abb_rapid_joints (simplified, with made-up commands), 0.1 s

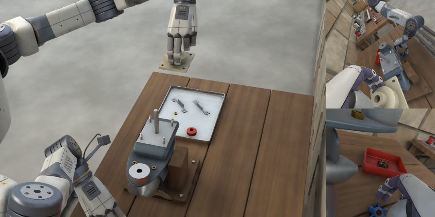R joints 89 16 -117 121 -136 103 -17, 465 -60 30, 29 12 -95, 67 -73 12, 46, tips 15 17 124, 24 77 126, 7 77 125, -10 40 66, -21 39 59. L joints 93 50 -62 72 117 -101 -55, 560 289 323, 0 0 -100, -4 100 0, 51, tips 15 -13 124, 24 -78 125, 6 -79 125, -10 -43 56, -22 -42 51. Torso joints 602. Base. Camera 767 -799 1012, -18 76 -62, 98 20 -3
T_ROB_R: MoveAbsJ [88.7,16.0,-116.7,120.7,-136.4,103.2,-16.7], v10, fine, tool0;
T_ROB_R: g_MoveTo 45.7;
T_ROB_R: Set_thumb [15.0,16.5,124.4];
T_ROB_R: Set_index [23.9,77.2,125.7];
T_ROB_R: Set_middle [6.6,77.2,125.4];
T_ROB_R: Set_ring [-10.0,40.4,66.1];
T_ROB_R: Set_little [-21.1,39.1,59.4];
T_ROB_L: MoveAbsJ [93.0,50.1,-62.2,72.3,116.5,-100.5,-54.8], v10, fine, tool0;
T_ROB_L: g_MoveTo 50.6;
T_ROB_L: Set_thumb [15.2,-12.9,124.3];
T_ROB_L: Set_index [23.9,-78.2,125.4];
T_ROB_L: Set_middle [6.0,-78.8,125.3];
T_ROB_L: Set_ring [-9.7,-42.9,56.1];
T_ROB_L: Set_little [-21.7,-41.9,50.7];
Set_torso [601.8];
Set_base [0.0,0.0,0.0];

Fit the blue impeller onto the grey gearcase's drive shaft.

T_ROB_R: MoveAbsJ [90.6,14.8,-118.8,120.6,-134.9,101.4,-14.8], v100, fine, tool0;
T_ROB_R: g_MoveTo 46.1;
T_ROB_R: Set_thumb [15.2,15.9,124.4];
T_ROB_R: Set_index [23.9,77.3,125.7];
T_ROB_R: Set_middle [6.6,77.3,125.4];
T_ROB_R: Set_ring [-10.0,40.4,65.5];
T_ROB_R: Set_little [-21.5,38.8,59.0];
T_ROB_L: MoveAbsJ [93.6,49.8,-62.2,71.6,116.6,-101.1,-54.8], v30, fine, tool0;
T_ROB_L: g_MoveTo 35.5;
T_ROB_L: Set_thumb [15.5,-25.0,123.3];
T_ROB_L: Set_index [23.7,-73.2,125.4];
T_ROB_L: Set_middle [6.0,-72.4,123.9];
T_ROB_L: Set_ring [-9.9,-42.3,55.9];
T_ROB_L: Set_little [-21.4,-41.9,50.6];
Set_torso [596.4];
Set_base [0.0,0.1,0.0];
